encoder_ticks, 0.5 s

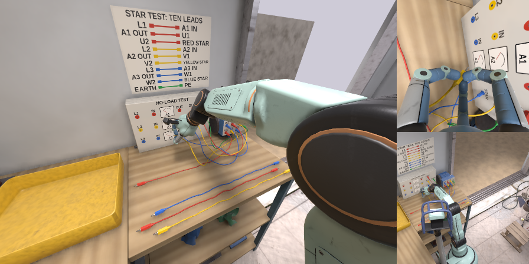R joints 3 1 91 33 40 12, 608 54 985, 60 31 -74, 72 -62 33, 8, tips 0 -14 132, 7 4 132, -11 7 133. Torso joints 40. Base. Head -24 30. Camera 100 173 1307, 79 -35 -51, -41 -91 0
2085,2061,3086,2418,2506,2187,8,0,-14,132,7,4,132,-11,7,133,40,0,0,2048,1774,2395

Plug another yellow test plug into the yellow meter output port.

2049,2138,2976,2037,2414,2749,0,0,-10,129,7,4,132,-7,2,129,40,0,0,2048,1775,2395
